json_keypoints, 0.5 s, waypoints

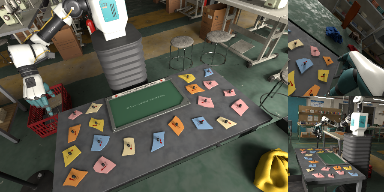R 446 -396 296, 0 0 -100, 100 0 0, 72, tips 15 -12 123, 15 105 124, 6 44 77, -10 40 70, -22 39 62. Base. Camera 998 -103 737, -68 15 -72, 34 93 -13
{"arm": {"points": [445.8, -396.0, 416.2, 399.9, -395.8, 296.2, 491.7, -395.8, 296.2], "thumb": [15.1, -12.3, 123.0], "index": [15.1, 105.4, 123.7], "middle": [5.9, 43.7, 77.1], "ring": [-10.2, 39.8, 69.8], "little": [-21.5, 38.7, 62.1]}, "base": [0.0, 0.0, 0.000]}

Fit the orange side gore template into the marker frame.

{"arm": {"points": [444.6, -398.0, 404.1, 410.2, -399.8, 284.1, 479.2, -395.3, 284.2], "thumb": [15.2, 2.7, 124.6], "index": [15.0, 86.6, 125.7], "middle": [6.0, 43.8, 74.5], "ring": [-10.2, 40.6, 66.4], "little": [-20.5, 38.7, 60.1]}}
